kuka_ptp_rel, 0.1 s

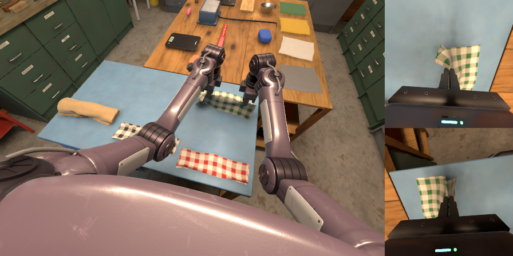R joints 40 -9 -8 63 -13 -102 -64, 635 -87 967, 5 -1 -100, -100 3 -5, 2. L joints 41 -9 -11 61 0 -100 -77, 641 81 965, 5 0 -100, 100 -3 5, 2. Torso joints 822. Base. Camera 125 18 1517, 49 14 -86, 27 -96 0

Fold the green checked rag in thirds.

R: PTP_REL {A1 -0.96, A2 -0.14, A3 -0.23, A4 3.40, A5 -0.32, A6 -1.13, A7 0.20}
R: GRIP(0.1)
L: PTP_REL {A1 -1.27, A2 0.53, A3 -0.80, A4 3.97, A5 0.01, A6 -1.32, A7 0.54}
L: GRIP(0.0)
